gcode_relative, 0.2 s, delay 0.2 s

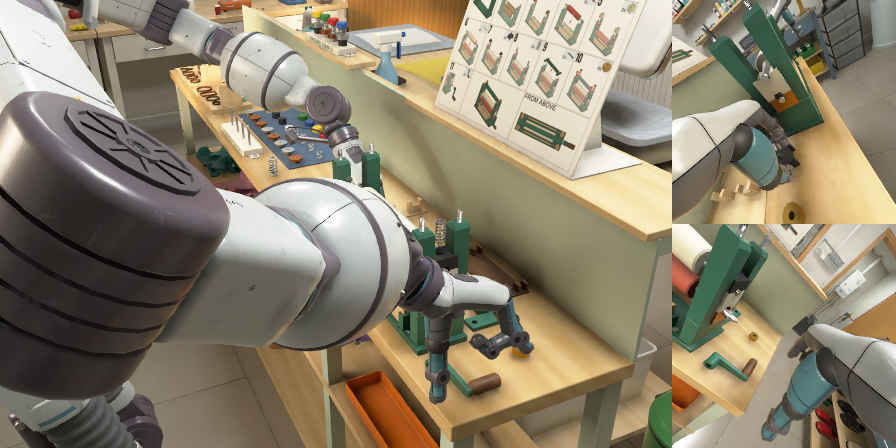R 495 -428 93, 16 -17 -97, 99 7 15, 82, tips 22 -12 152, 22 128 153, 9 53 99. L 576 123 19, 3 -10 -99, -21 97 -10, 28, tips 21 -34 153, 30 -82 154, 6 -84 154. Base. Camera 77 -1001 672, 32 82 -47, 92 -38 -4

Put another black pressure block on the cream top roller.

T1 G91 G1 X1.7 Y2.6 Z1.0 A0.0 B0.0 C0.5 S77.9
T1 M100 (thumb) -0.9 7.5 0.7
T1 M100 (index) -0.9 -9.3 2.1
T2 G91 G1 X-0.1 Y0.1 Z4.6 A0.0 B0.0 C0.0 S13.3
